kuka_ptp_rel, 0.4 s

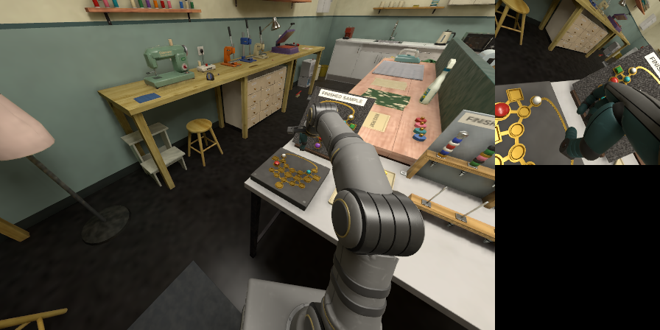R joints -6 18 -3 75 -3 49 7, 606 34 132, 1 0 -100, 100 -4 1, 14, tips 14 21 91, 14 58 91, 6 36 62. Torso joints 407. Base. Head 8 42. Camera 39 170 528, 73 10 -68, 14 -99 0

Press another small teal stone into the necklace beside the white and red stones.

PTP_REL {A1 2.63, A2 -4.81, A3 -0.26, A4 1.45, A5 1.84, A6 3.09, A7 -3.23}
GRIP(14.0)
